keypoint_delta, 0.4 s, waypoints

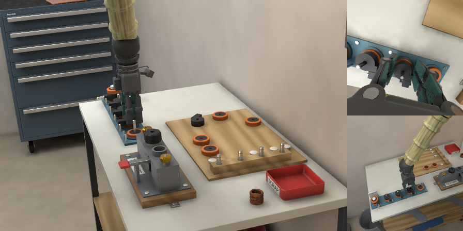R -167 642 1600, 0 100 0, 28 0 -96, 47. Camera 686, -2 38 93, 100 6 0

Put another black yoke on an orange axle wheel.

R500501500497500512504501487
